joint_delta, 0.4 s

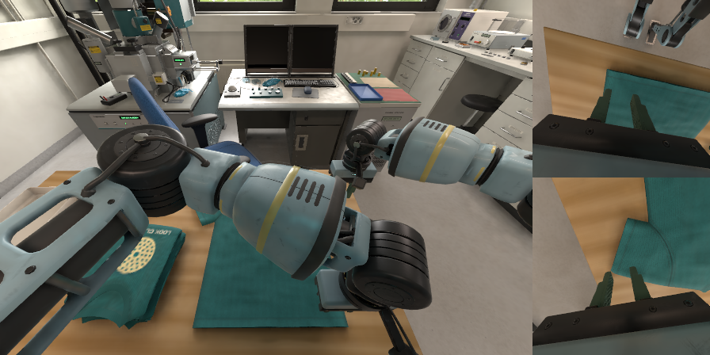R joints 113 37 -98 80 -91 80 -136, 586 -241 56, 0 0 -100, 0 100 0, 30. L joints 118 -13 -98 102 90 -82 115, 279 -137 90, 0 1 -100, 0 100 1, 35. Torso joints 407. Base. Head 0 45. Camera 195 0 516, 71 0 -70, 0 -100 0

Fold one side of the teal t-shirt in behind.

L474476474474473518502497 B500500500
